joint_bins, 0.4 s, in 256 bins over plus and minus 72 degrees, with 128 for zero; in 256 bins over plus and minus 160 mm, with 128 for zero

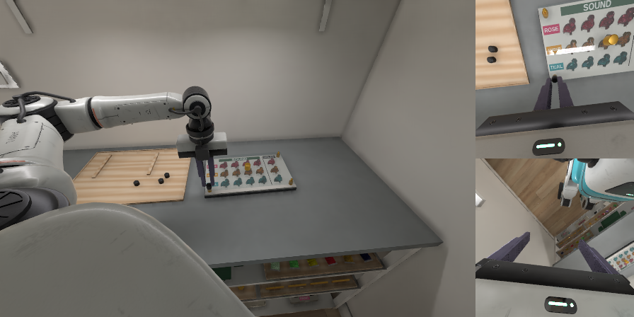R joints -8 136 51 107 -34 102 -130, 292 -231 383, 0 0 -100, 0 100 0, 128. L joints 77 85 -77 118 -91 91 83, 360 401 69, 0 0 -100, 77 -64 0, 16. Torso joints 327. Base. Head 43 39. Camera 133 58 487, 57 53 -63, 68 -73 0

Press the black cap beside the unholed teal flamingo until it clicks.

128 128 128 128 128 128 128 255 127 128 127 128 127 126 128 0 128 128 128 128 128 128
